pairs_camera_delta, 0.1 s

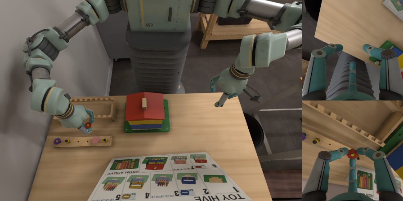R -274 106 632, 10 46 88, 100 -3 -9, 25, tips 0 -21 147, 18 10 146, -17 10 147. L 273 -16 580, 4 46 89, -46 80 -39, 57, tips 0 37 147, 31 -18 146, -32 -18 147. Base. Camera 705, -3 -46 -89

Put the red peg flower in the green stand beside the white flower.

R: position x=+13 y=-27 z=-2 rotation rx=-0.6 ry=-5.6 rz=-11.7 grip=-15 thumb thumb_x=+0 thumb_y=+1 thumb_z=-1 index index_x=-4 index_y=-2 index_z=-1 middle middle_x=+4 middle_y=-2 middle_z=-1 | L: position x=+0 y=+0 z=+0 rotation rx=+0.0 ry=-0.1 rz=+0.0 grip=-1 thumb thumb_x=+0 thumb_y=+0 thumb_z=+0 index index_x=+1 index_y=+0 index_z=+0 middle middle_x=+0 middle_y=+0 middle_z=+0 | base forward=+0 left=+0 turn_left=+0.0
